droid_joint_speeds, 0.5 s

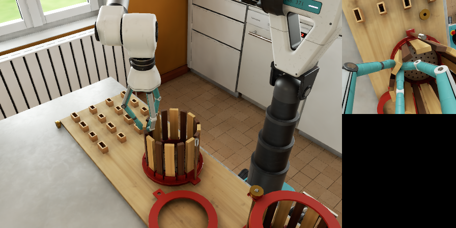R joints 112 33 -119 89 -73 75 94, 548 -117 1056, 1 -3 -100, -72 70 -3, 8, tips 0 -14 199, 5 6 198, -6 6 198. Torso joints 438. Base. Camera 906 454 1635, -48 -61 -62, -78 63 -2

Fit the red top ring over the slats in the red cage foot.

[0.04, 0.00, 0.02, 0.00, 0.03, 0.05, -0.01, 0.85, 0.000, -0.014, 0.000, 0.023, 0.009, 0.003, -0.020, 0.008, 0.003, 0.000, 0.000, 0.000, 0.000]
